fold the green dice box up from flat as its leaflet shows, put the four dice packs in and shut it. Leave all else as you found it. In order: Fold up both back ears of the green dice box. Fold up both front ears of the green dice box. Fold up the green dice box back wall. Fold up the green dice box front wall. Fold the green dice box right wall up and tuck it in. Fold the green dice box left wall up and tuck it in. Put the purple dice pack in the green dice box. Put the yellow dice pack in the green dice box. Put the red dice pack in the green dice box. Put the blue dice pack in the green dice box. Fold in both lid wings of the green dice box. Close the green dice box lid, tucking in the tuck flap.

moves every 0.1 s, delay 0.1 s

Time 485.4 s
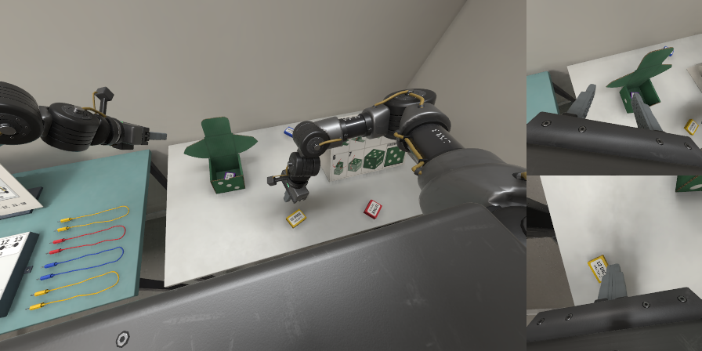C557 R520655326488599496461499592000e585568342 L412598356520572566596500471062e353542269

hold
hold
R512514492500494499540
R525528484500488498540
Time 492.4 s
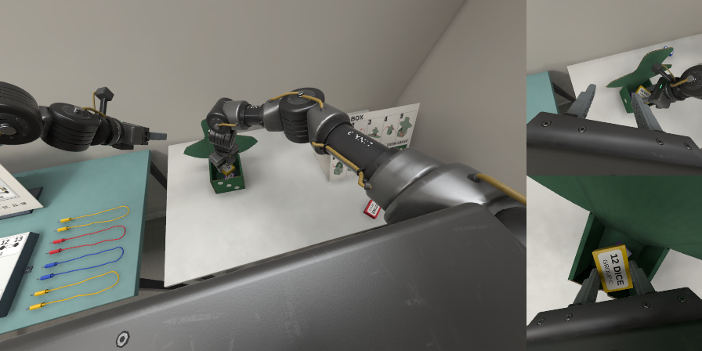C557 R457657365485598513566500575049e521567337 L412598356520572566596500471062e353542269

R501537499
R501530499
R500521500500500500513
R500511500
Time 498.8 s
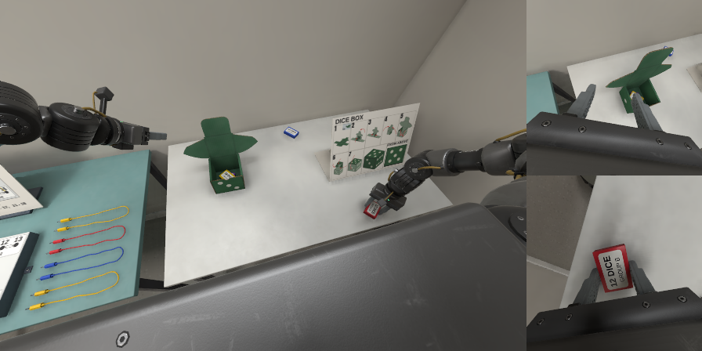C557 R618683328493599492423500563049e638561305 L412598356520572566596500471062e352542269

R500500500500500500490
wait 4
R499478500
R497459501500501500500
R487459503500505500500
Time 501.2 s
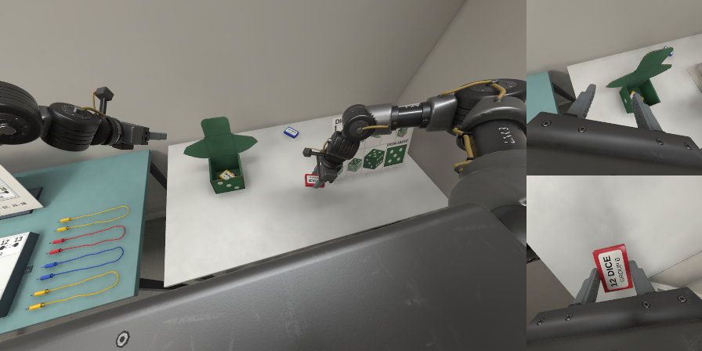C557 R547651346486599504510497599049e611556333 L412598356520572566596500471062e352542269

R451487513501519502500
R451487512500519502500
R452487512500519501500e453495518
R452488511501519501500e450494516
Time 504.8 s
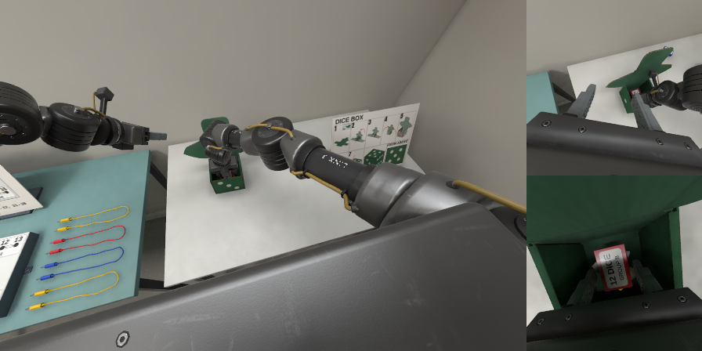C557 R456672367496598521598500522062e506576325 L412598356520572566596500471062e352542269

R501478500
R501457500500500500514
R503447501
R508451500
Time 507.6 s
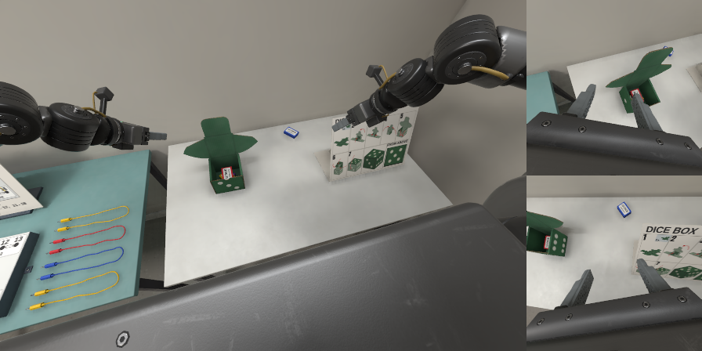C557 R565596366474586543585500552076e635536310 L412598356520572566596500471062e352542269

R500500501
hold
hold
hold
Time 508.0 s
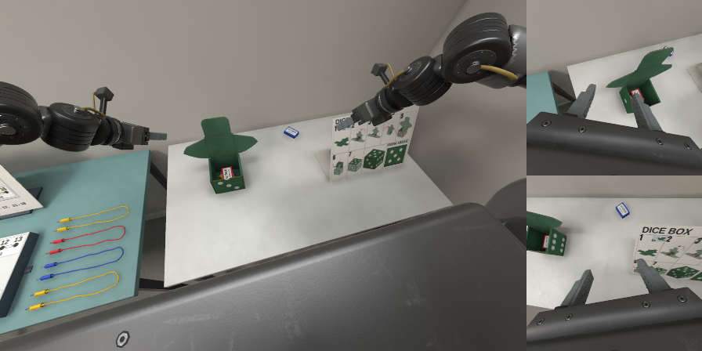C557 R566596366474587543585500553076e638536307 L412598356520572566596500471062e353542268

hold
hold
hold
R499500500
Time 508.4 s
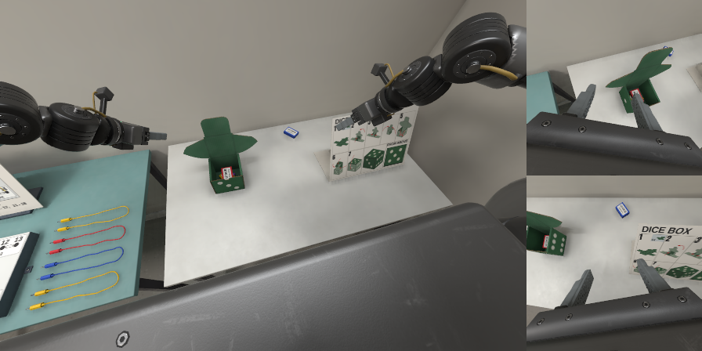C557 R566596366474586543585500552076e637536308 L412598356520572566596500471062e352542269

hold
hold
hold
B501500504
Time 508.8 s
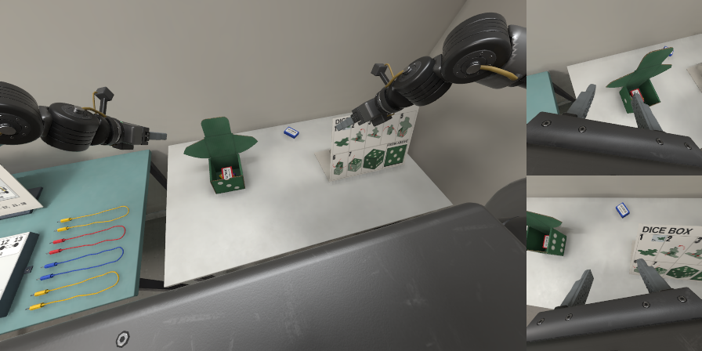C557 R566596366474586543585500552076e637536307 L412598356520572566596500471062e352542269

B505500517
B510500535
R496500502 L496501501 B515501551
B517501559
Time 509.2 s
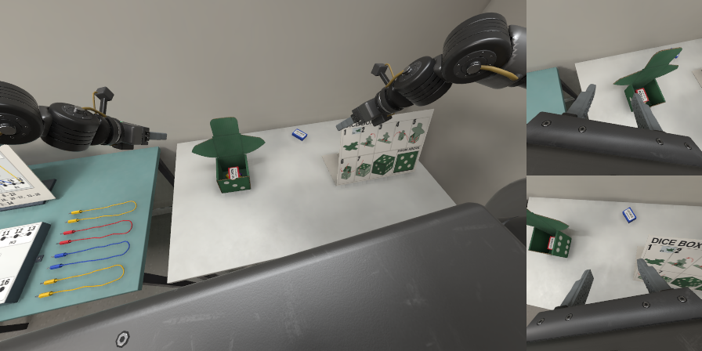C557 R566596366473586543585500552076e638536304 L412598356520572567596501471062e352542272

L495502501 B518501561
R499499500 B517501558
B514501549
B510500534
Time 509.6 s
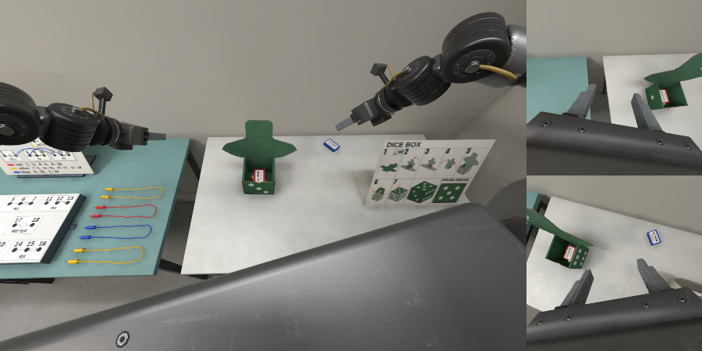C557 R566596366474587543585500552076e640536303 L412598356520572566596500471062e354542270

L504498498 B505500515
R504500498 L504499500
hold
hold
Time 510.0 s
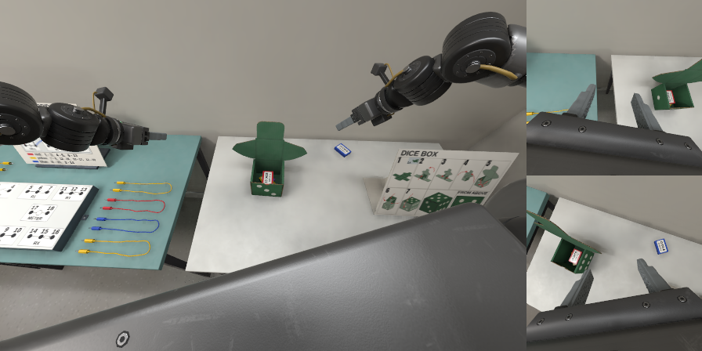C557 R567596366474587543585500552076e637536307 L412598356520572566596500471062e352542268

hold
hold
hold
R500503500 L500503500
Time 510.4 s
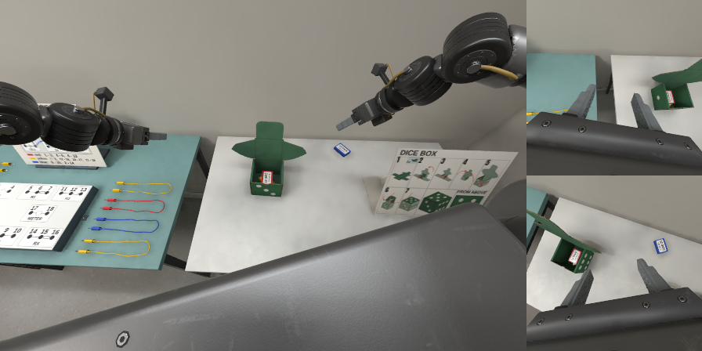C557 R566595366474586543585500552076e637536307 L412598356520572566596500471062e352542269

R501508500e500508500 L501508500e500508500
R501515499e500516500 L501515500e500516500
R500522500e500521500 L500521500e500521500
R499527501e500523500 L499526500e500524500
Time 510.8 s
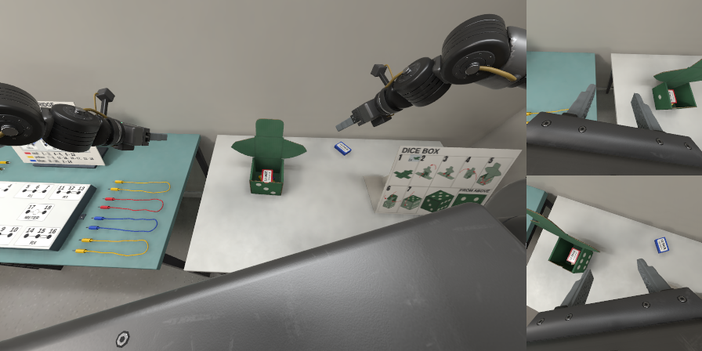C557 R566596366474586543585500552076e637535308 L412599356520572566596500471062e352542269

R500526500e500524500 L499527500e500525500
R500520499e500521500 L500521500e500522500
R500516499e500517500 L500516499e500517500
R500519500e500519500 L500518499e500519500
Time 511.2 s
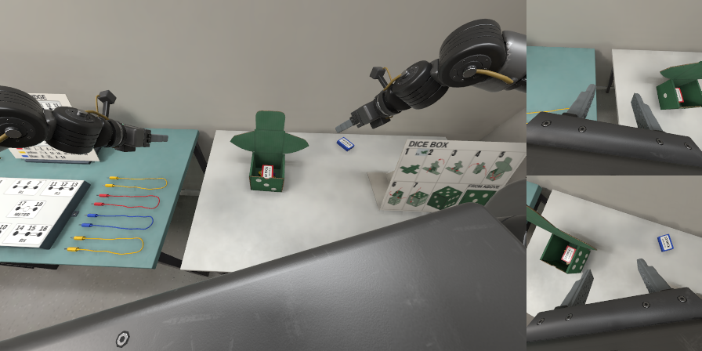C557 R566598366474587543585500552076e638536307 L412600356520572566596500471062e352543268

R500522500e500523500 L500522500e500523500
R500522500e500523500 L500522500e500523500
R500521500e500521500 L500522500e500521500
R500519500e500519500 L500520500e500519500
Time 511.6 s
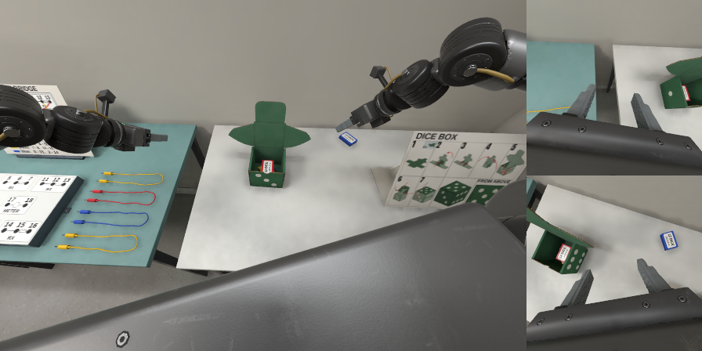C557 R566597366474587543585500552076e637536307 L412600356520572566596500471062e352542269

R500518500e500518500 L500518500e500518500
R500517500e500518500 L500517499e500518500
R500516500e500519500 L500516500e500517500
R500512500e500516500 L500512500e501514500
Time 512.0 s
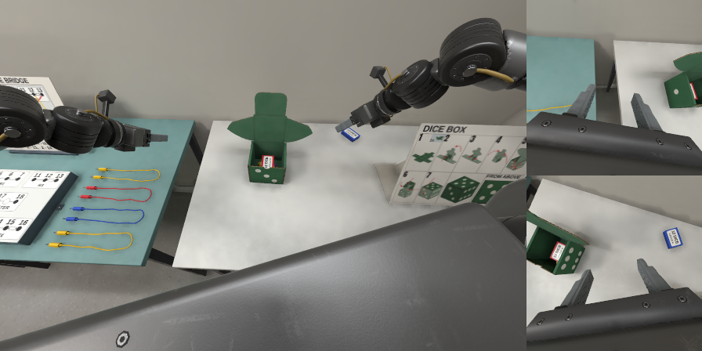C557 R566597366474586543585500552076e637536307 L412600356520572566596500471062e352542269

R500507499e501509499 L500506500
hold
hold
R500500500
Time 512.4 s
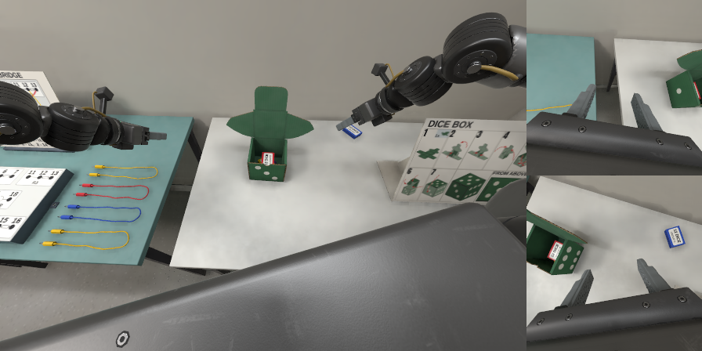C557 R566596366474586543585500552076e637536307 L412598356520572566596500471062e352542269

hold
hold
R511511513499500499500
R521522526498499499500
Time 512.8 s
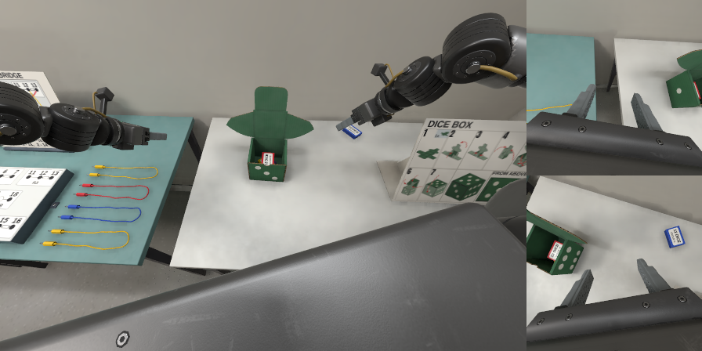C557 R567596367474587543585500553076e637536307 L412598356520572566596500471062e352542269

R527528532497499498500
R527529533497499498500
R526528532497499498500
R526527532498500498500
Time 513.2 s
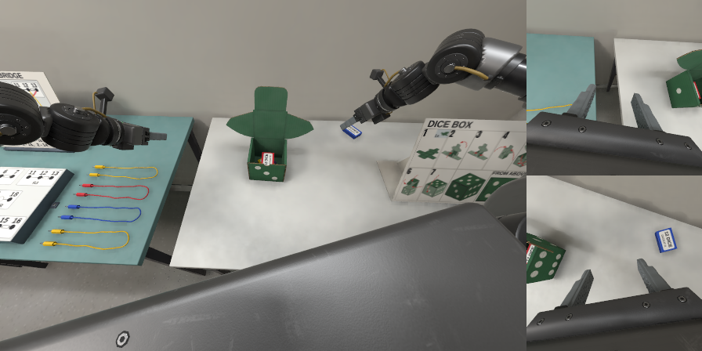C557 R577608380475589538584500554076e636540309 L412598356520572566596500471062e352542268

R526526532498500498500
R526527532498499498500
R526528532497499498500
R526528533497499498500e478504523
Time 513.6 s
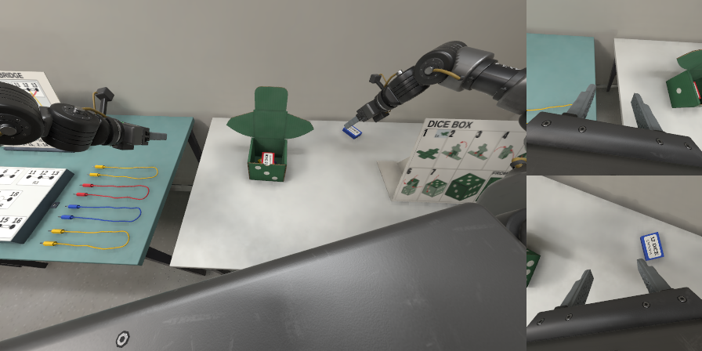C557 R588619393477591534584500555076e632543315 L412598356520572566596500471062e352542269

R526527533498499498500
R526527533498500497500
R526528532498500497500
R524526531498499498500
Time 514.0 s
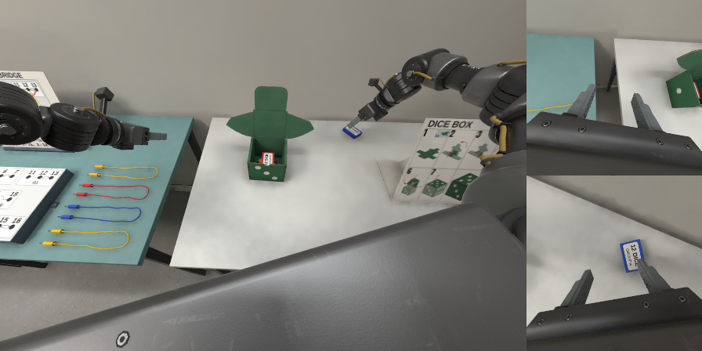C557 R599630407479593530583501556076e621546326 L412598356520572566596500471062e352542269

R515516520
R505505508500500499500
hold
hold
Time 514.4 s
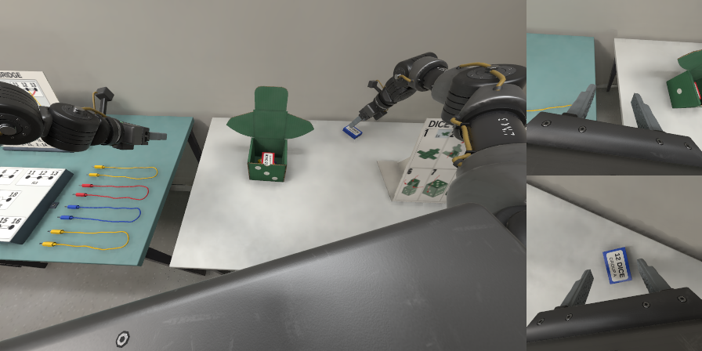C557 R604636413480594528582501557076e609551334 L412598356520572566596500471062e352542268

hold
R500501501
R500504501
R501517501
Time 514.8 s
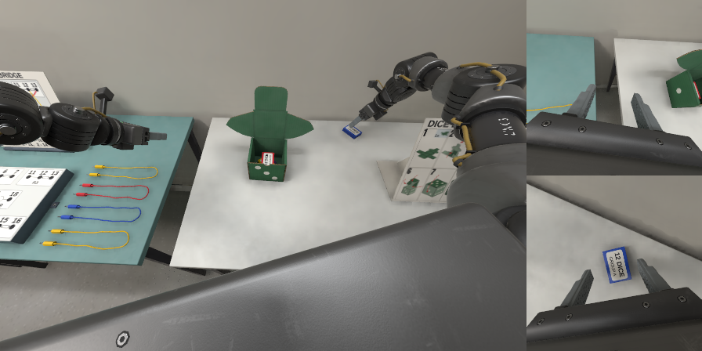C557 R604636414480594528583500556076e609551334 L412598356520572566596500471062e352542269

R501530501500499500500
R501534500
R500527500e490517503
R500515500e496508501
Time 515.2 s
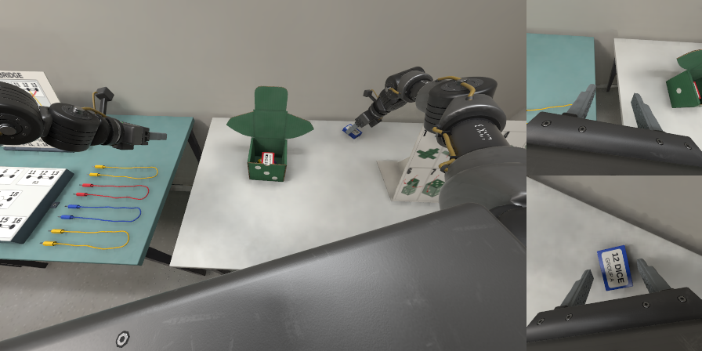C557 R605647414480594528582500557076e604558336 L412598356520572566596500471062e352542269

hold
hold
R500499500500500500460
R500500500500500500460
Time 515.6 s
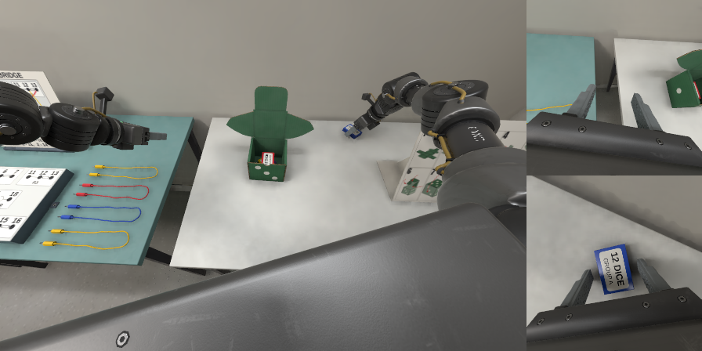C557 R605650414480594528582500557076e603560337 L412598356520572566596500471062e352542269

R500500500500500500460
R500500500500500500460
R500500500500500500460
R500500500500500500490
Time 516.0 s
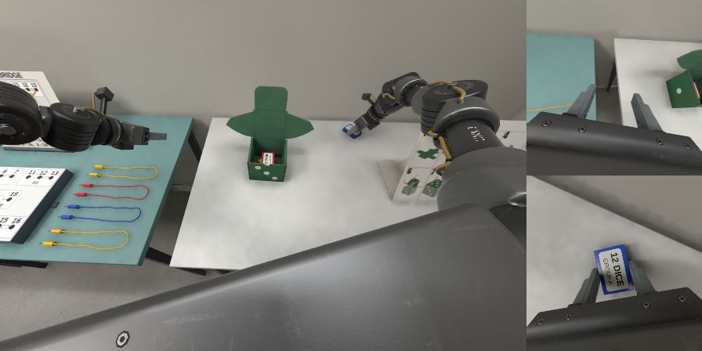C557 R605650414480594528582500557050e603560337 L412598356520572566596500471062e352542269

R500500500500500500490
R500500500500500500490
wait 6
R499500501
hold
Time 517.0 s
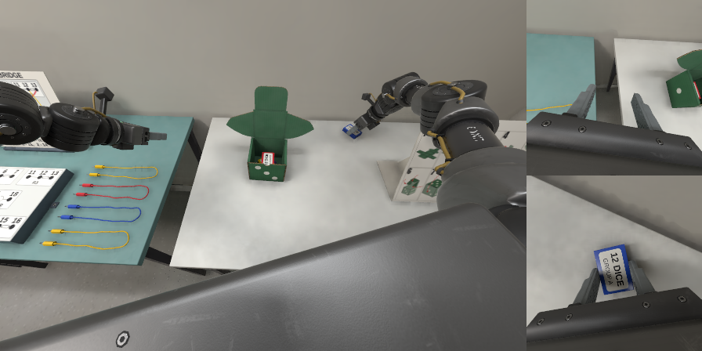C557 R605650414480594528582500557049e603560337 L412598356520572566596500471062e352542269

hold
hold
R499479499
R498459496
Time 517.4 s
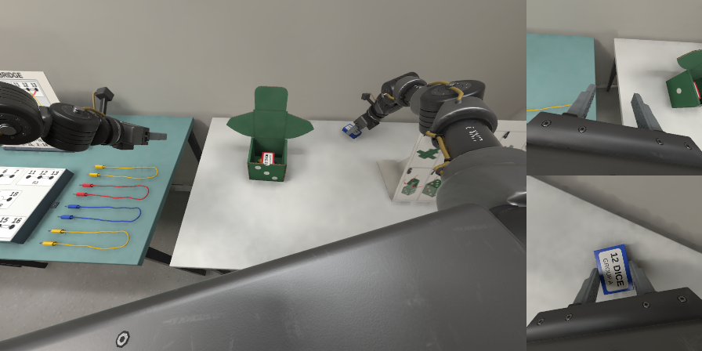C557 R604649414480594528582500557049e602561337 L412598356520572566596500471062e352542269

R491457487
R480467478
R471476470500500500500
R466481465
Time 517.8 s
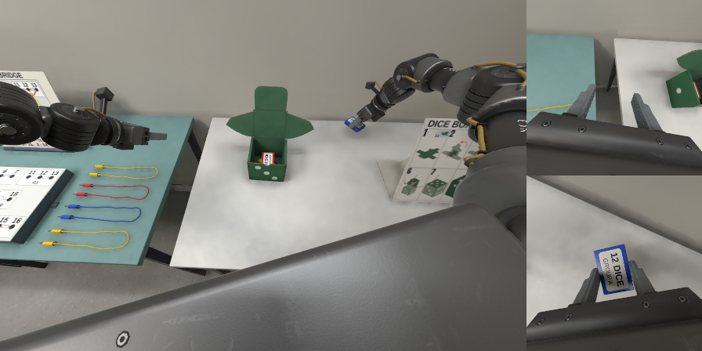C557 R599633408481594528582500557049e615549331 L412598356520572566596500471062e352542269

R463483462500500501500e526489479
R462482461e519488482
R462483461500501501500
R462483461
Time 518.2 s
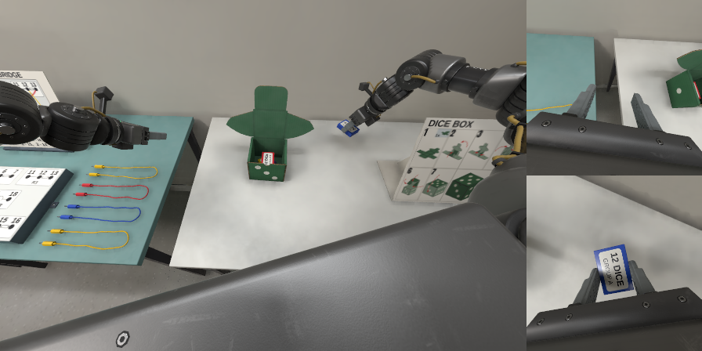C557 R584626392481594529583499556049e626544322 L412598356520572566596500471062e352542269

R462484461
R463484462
R462483462
R462483462500501501500
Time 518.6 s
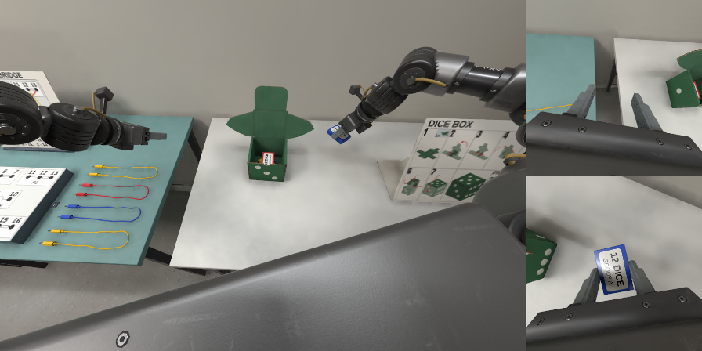C557 R568619377481593530583499556049e628542319 L412598356520572566596500471062e352542269

R461483461e488489511
R462484461e483486515
R462484462
R461485464e472480522
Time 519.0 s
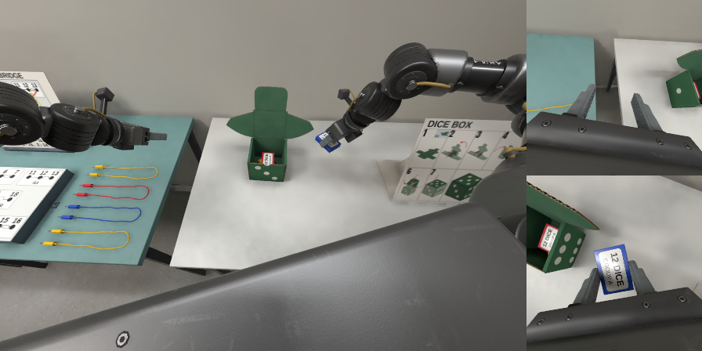C557 R553612361480593531584499555049e625538323 L412598356520572566596500471062e352542269

R456487469499501500500e457471529
R451491476499501500500e446467532
R447497488500501500500e439473531
R446503501e439488528
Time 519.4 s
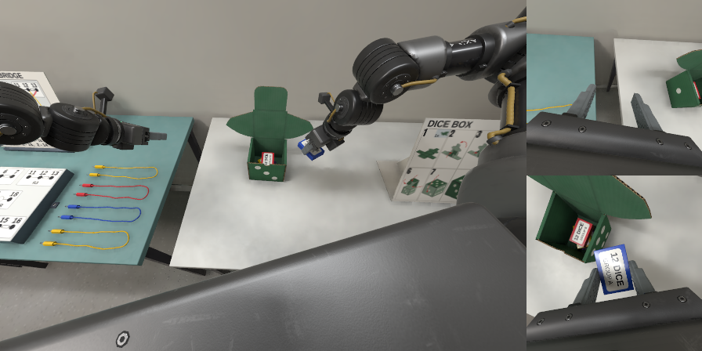C557 R534607349480593531584500554049e608527334 L412598356520572566596500471062e352543269

R448509512e444500523
R449511518500500501500e449507519
R451513520e453511515
R455512520501501501500e456510511
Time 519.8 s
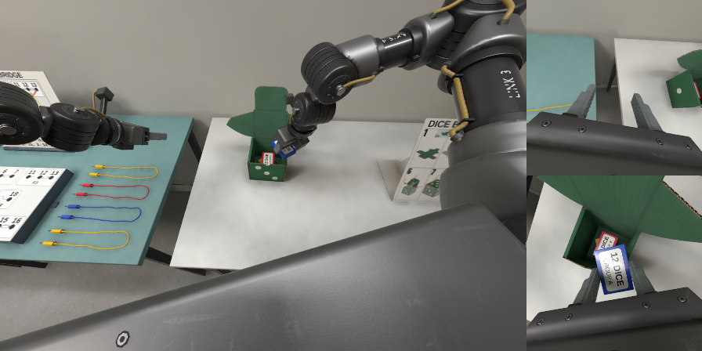C557 R512611354481593531585500553049e584525344 L412598356520572566596500471062e352543268

R471508513
hold
hold
hold
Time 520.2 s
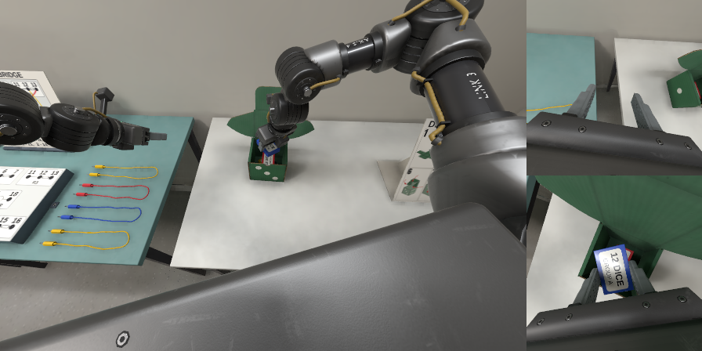C557 R502614358481593532585500553049e572528347 L412599356520572566596500471062e353542269

hold
hold
R499516506
R500533511
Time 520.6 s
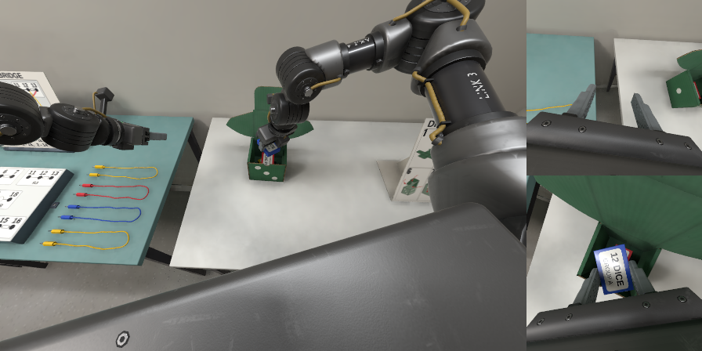C557 R502614359480593532585500553049e572528347 L412598356520572566596500471062e352543269

R502541509
R502539504e499527502
R501532500
R500522498500500500513
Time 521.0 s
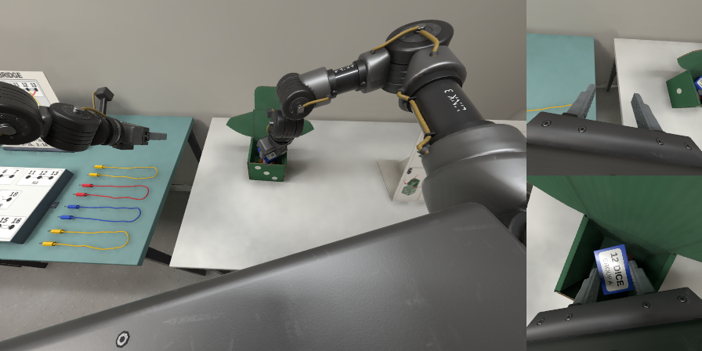C557 R502630362481593532585500553049e571539348 L412598356520572566596500471062e352542268

R499511498
R500504500
hold
R501500500
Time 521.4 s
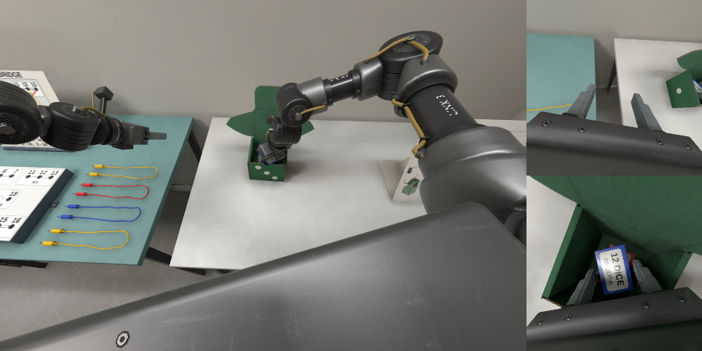C557 R502634362481593532585500553062e571543348 L412598356520572566596500471062e352542269

hold
hold
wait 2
R500496500e500496500 L500496500e500495500
R500489500e500490500 L500489500e500489500
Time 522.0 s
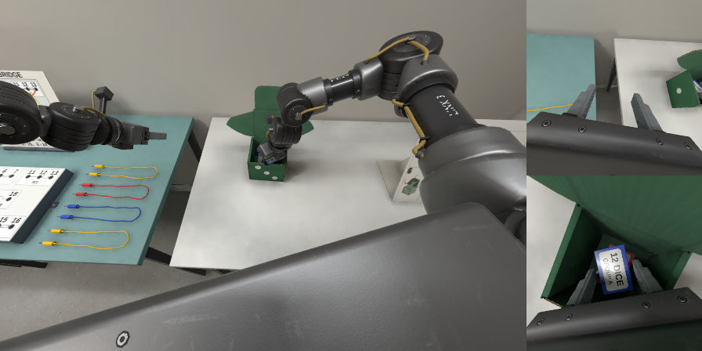C557 R502634362481593532585500553062e571544348 L412598356520572566596500471062e352542269

R500482500e501483500 L500482500e500482500
R501477499e501478500 L500477499e500478500
R500472499e501473500 L500471499e500474500
R500473499e501474500 L501473499e500475500
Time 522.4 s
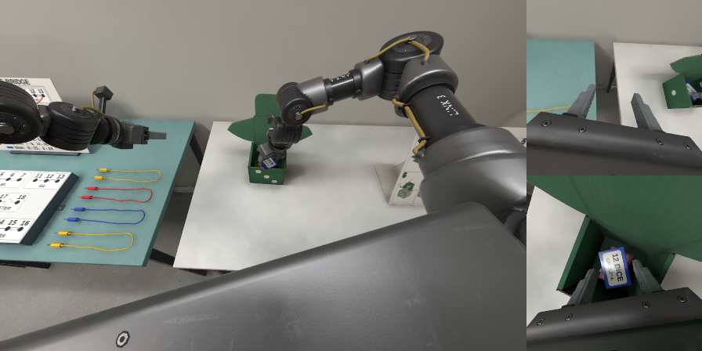C557 R503634362480593532585500553062e571545348 L412597356520572566596500471062e352543269

R500475500e501475500 L500475500e500476500
R500476501e501476500 L500477500e500476500
R500477501e500476500 L500477500e500477500
R500478500e500477500 L500478500e500477500
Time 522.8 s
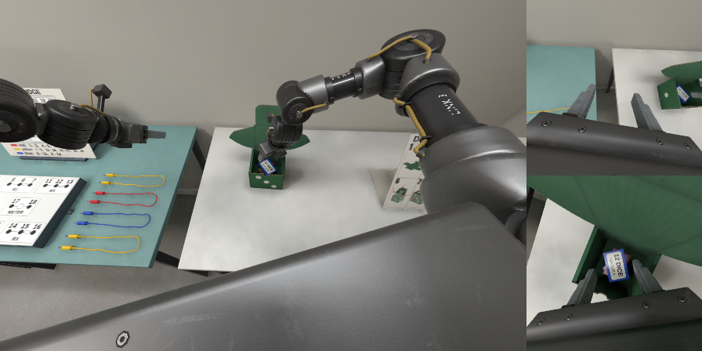C557 R503633362480593532585500553062e571544348 L412597356520572566596500471062e352543269

R500477499e500477500 L500477500e500477500
R500477499e501477500 L500477500e500477500
R500479500e500478500 L500479500e500478500
R500485500e499483501 L500485500e500482500
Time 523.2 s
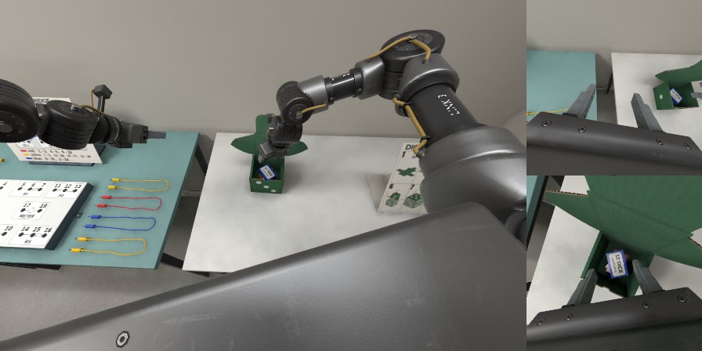C557 R502633362480593532585500553062e571544348 L412597356520572566596500471062e352543269

R500492500e500492500 L501492500
Re500498500
L500500500
hold
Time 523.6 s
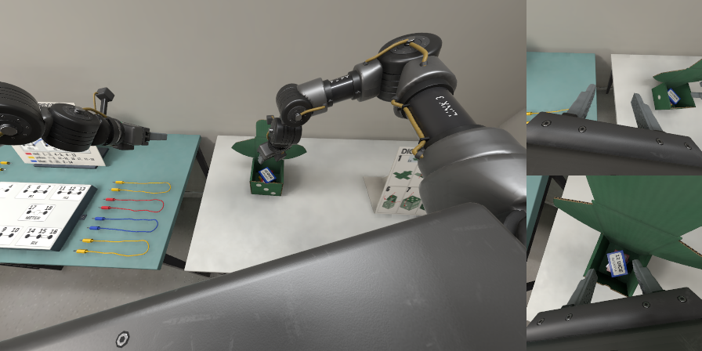C557 R502635362481593532585500552062e571544348 L412598356520572566596500471062e352542269

hold
hold
B500500498
B497500488
